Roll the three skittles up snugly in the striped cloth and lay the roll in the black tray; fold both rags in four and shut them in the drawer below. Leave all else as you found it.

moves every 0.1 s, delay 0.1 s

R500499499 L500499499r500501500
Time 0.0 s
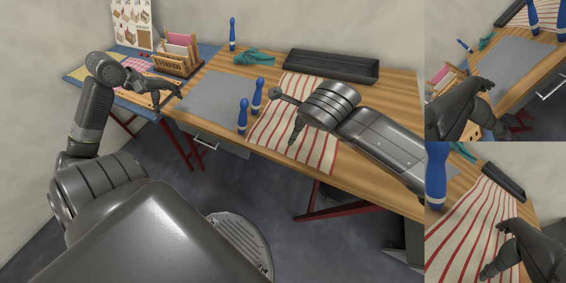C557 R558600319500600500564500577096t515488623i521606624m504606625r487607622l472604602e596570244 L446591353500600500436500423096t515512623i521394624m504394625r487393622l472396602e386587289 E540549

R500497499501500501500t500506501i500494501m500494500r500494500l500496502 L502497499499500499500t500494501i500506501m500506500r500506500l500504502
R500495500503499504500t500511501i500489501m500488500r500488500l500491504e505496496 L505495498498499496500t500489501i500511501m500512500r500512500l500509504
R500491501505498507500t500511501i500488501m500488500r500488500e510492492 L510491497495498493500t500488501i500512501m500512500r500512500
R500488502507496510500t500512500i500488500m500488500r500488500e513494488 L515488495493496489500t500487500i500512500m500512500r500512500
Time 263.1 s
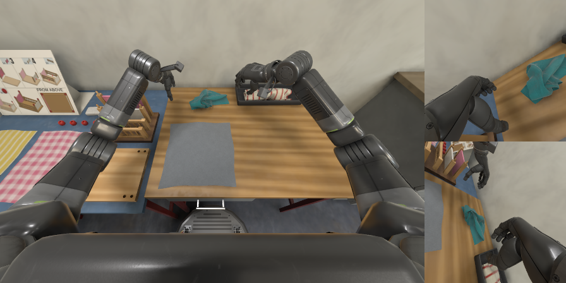C557 R532595376498593536425475561033t515523624i521571626m504571626r487571621l472572609e599585290 L451608389506600507506507400076t515499625i521407626m504407625r488407621l473405607e412590297 E500554

hold
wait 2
Rt500495501i499507501m500494497r500498499l501500500
Rt500484502i498519501m501481483r501484491l502492498
Rt500476501i495529499m501473463r502472473l506473485
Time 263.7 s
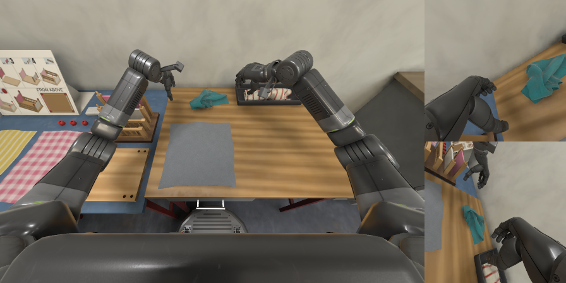C557 R532595376498593536425474561036t515520625i521575627m504567624r487569621l472572609e599585290 L451608389506600507506507400076t515499625i521407626m504407625r488407621l473405607e412590297 E500554

Rt500474499i495526497m501482461r502473455l507467466
Rt500479497i496516497m501494469r502488459l504478458
Rm501499488r501498474l501494470
Rm501499494l500501484
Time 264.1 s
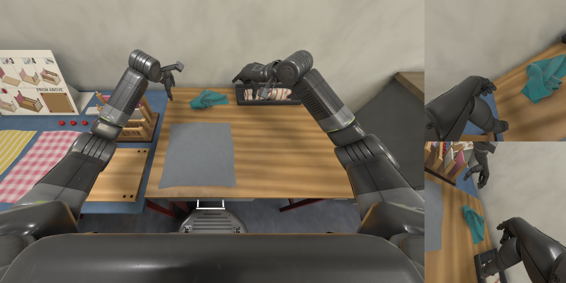C557 R532595376498593536425474561069t515491624i515605624m506544579r490540573l479538570e599585290 L451608389506600507506507400076t515499625i521407626m504407625r488407621l473405607e412590297 E500554

Rm500500497r500500496
R500499500t500503501i500496501l500500497
R498500502500499499500t500509501i500491501
R496502505501497498500t500511501i500488500
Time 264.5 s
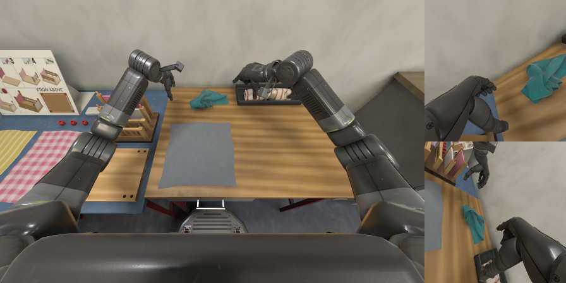C557 R532595376498593536425475561068t515489623i515600626m506544575r490541566l479539560e599585290 L451608389506600507506507400076t515499625i521407626m504407625r488407621l473405607e412590297 E500554

R493505508501496497500t500512500i500493499
R492507511501495496500t500512500
R490509512501494495500t500513500i500494499
R490510513501493495500t500513500i500489500
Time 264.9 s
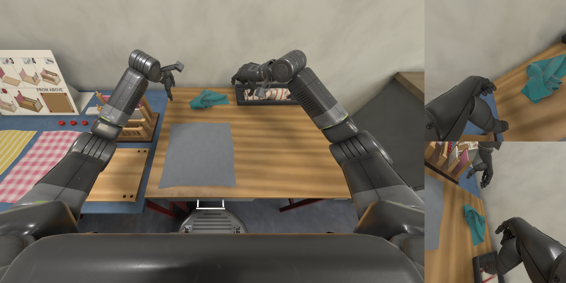C557 R530597380500593536421477557047t515505624i515589625m506544575r490541566l478539560e596584293 L451608389506600507506507400076t515499625i521407626m504407625r488407621l473405607e412590297 E500554

R490511513501492495500t500512500i500488500
R490512513502493495500t500499500i500499500
R489513512502493495500t500504500i500495500m500500498r500500499l500500499
R490513512502493494500t500501500m500500499r500499500
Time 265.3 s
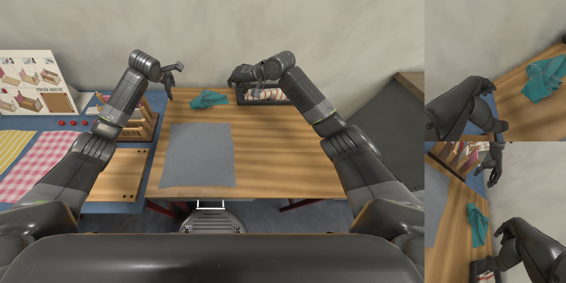C557 R526602385502593538414482549033t515514624i515580625m506544575r490541566l478539560e591583297 L451608389506600507506507400076t515499625i521407626m504407625r488407621l473405607e412590297 E500554

R491513512501493494500t500503500
R491515512501493494500t500504500i500497500m500500501l501500500
R491515512501493495500t500505499i500495499m500499500
R491514512502493495500t501500500i500499500m500500501
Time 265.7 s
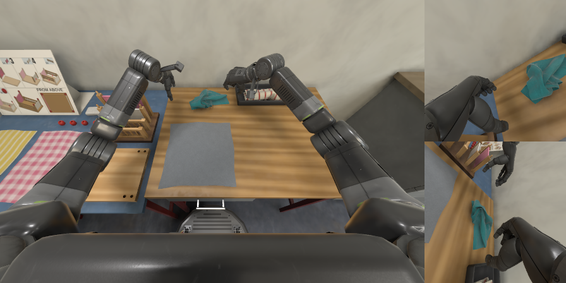C557 R523608391506592539409489540026t515519624i515575625m506544574r490540566l479539559e585583300 L451608389506600507506507400076t515499625i521407626m504407625r488407621l473405607e412590297 E500554

R491515512501493495500t500501500i500498500r500501500
R491516511501493495500t500505499i500494499m500500499r500501499l500500499
R492516511t500501500i500499500m501500500r500501500l500500501
R492517511501498499500i500502500m500500501
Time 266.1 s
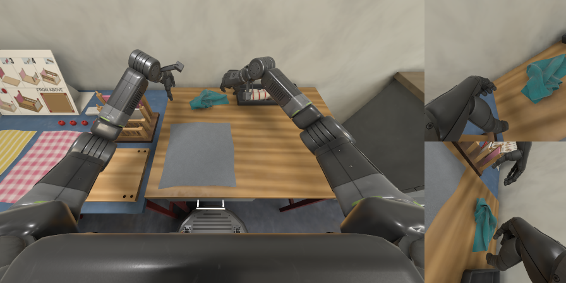C557 R519615395508591541405494531019t515522624i515570625m506543574r490540566l479539559e577582304 L451608389506600507506507400076t515499625i521407626m504407625r488407621l473405607e412590297 E500554

R493519511m500500501l500500501
R492519510
R493518508r500499500
R494515507
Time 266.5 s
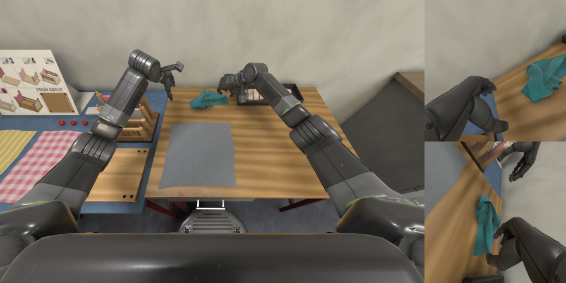C557 R516622400508591541405495530023t515521624i515573625m506543575r490541566l479539560e570582305 L451608389506600507506507400076t515499625i521407626m504407625r488407621l473405607e412590297 E500554

R497511505
R498506503
hold
hold
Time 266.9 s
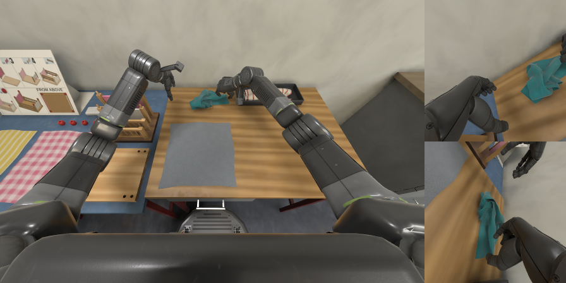C557 R515627402508591542405494530023t515521624i515573625m506543575r490540566l479539560e565582306 L451608389506600507506507400076t515499625i521407626m504407625r488407621l473405607e412590297 E500554

hold
hold
hold
R501499498
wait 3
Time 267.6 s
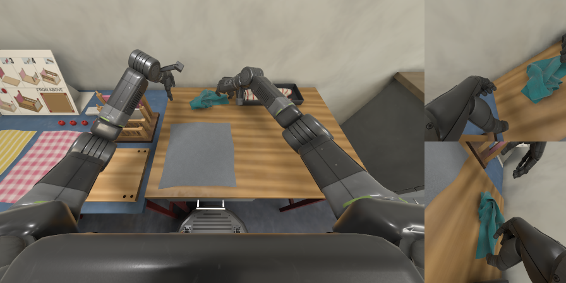C557 R515627402508591542405494530023t515521624i515573625m506543575r490540566l479539560e565582306 L451608389506600507506507400076t515499625i521407626m504407625r488407621l473405607e412590297 E500554

R500499499500498499500
R500500499500497498500
R500502500500494498500
R500505500499493498500
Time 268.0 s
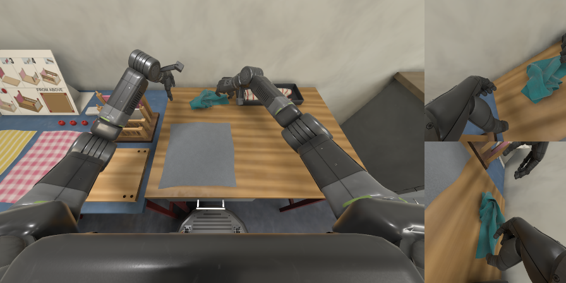C557 R515627402508590542404496528023t515521624i515573625m506543575r490540566l479539560e565582306 L451608389506600507506507400076t515499625i521407626m504407625r488407621l473405607e412590297 E500554

R500509500499491497500
R499512499500491497500
R500514498500492497500
R501514498500495498500
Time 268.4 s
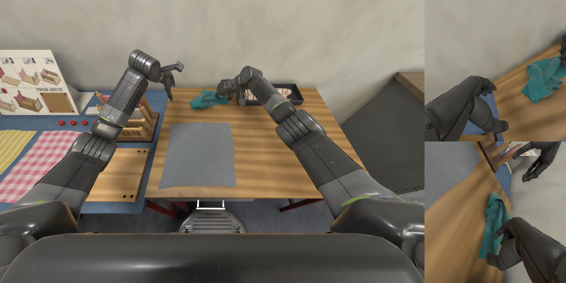C557 R515631403507591542401500517023t515521624i515573625m506543575r490540566l479539560e560580308 L451608389506600507506507400076t515499625i521407626m504407625r488407621l473405607e412590297 E500554

R501511498
R501509498500499500500
hold
hold
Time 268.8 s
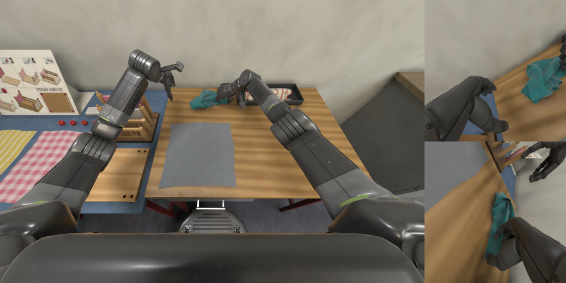C557 R515636403506591542401501513023t515521624i515573625m506543575r490540566l479539560e556579308 L451608389506600507506507400076t515499625i521407626m504407625r488407621l473405607e412590297 E500554

hold
R500501499t500502500i500499500
R499501499t500505500i500496500
R498501499
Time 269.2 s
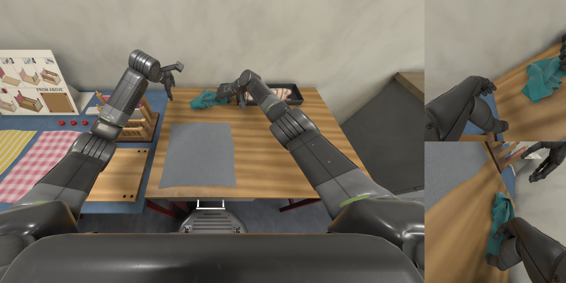C557 R514636403506591542401500513022t515521624i515572625m506543574r490540566l479539560e555579309 L451608389506600507506507400076t515499625i521407626m504407625r488407621l473405607e412590297 E500554

R498500499
R498500499t501504500i500497500
hold
R498501498t501504500i500497501
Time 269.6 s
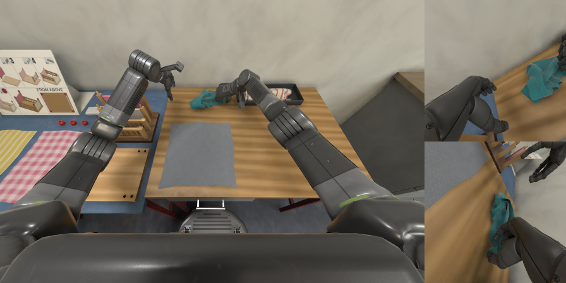C557 R513636403506591542401501513015t515526624i515568625m506543574r490540566l479539560e553578309 L451608389506600507506507400076t515499625i521407626m504407625r488407621l473405607e412590297 E500554

R498501498t501504500
R497501498t500504500i500497500
R498501498t500504500i500496500
R498501498t500504500i500496500
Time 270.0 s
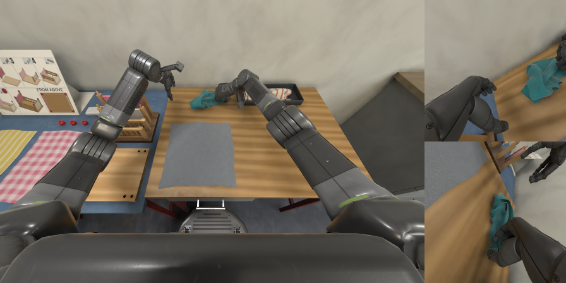C557 R512636403506591542401501513009t515529624i515564625m506543574r490540566l479539560e552577309 L451608389506600507506507400076t515499625i521407626m504407625r488407621l473405607e412590297 E500554

R498501498t500505500
Rt500505500i500496500
Rt500505500
Rt500505500i500496501
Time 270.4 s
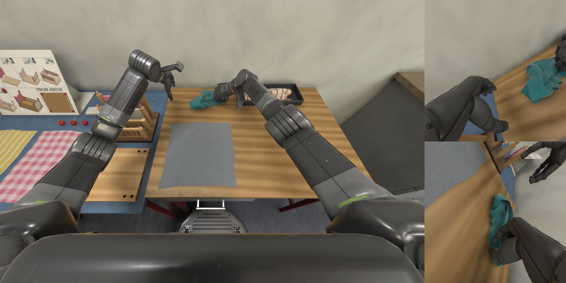C557 R511636403506590542401500513002t515535625i516559625m506543574r490540566l479539560e551577309 L451608389506600507506507400076t515499625i521407626m504407625r488407621l473405607e412590297 E500554

Rt500505500i500496500
Rt501505500i501494500
Rt500505500i501493499
Rt500506500i501493499
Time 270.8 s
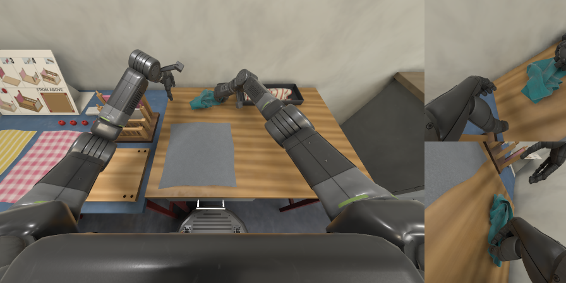C557 R511636403506590542401500513000t515540625i516556626m506543574r490540566l479539560e551577309 L451608389506600507506507400076t515499625i521407626m504407625r488407621l473405607e412590297 E500554

Ri501492498
Rt500507499i501495499
Rt501509497i502489497m500500499r500500499l500500499
Rt501514495i503482494m500500497r500500497l501500497
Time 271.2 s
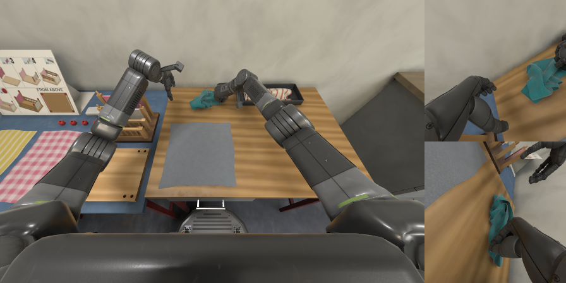C557 R511636403506590542401500513000t515541626i516556627m506543574r490540566l479539560e551577309 L451608389506600507506507400076t515499625i521407626m504407625r488407621l473405607e412590297 E500554

Rt502520493i504478492
Rt502520493m500500497r500500497l501501497
R503498497m500500497r500500497l501500497
R503494496m500500497r500500497
R505486494m500500497r500500497l500500498
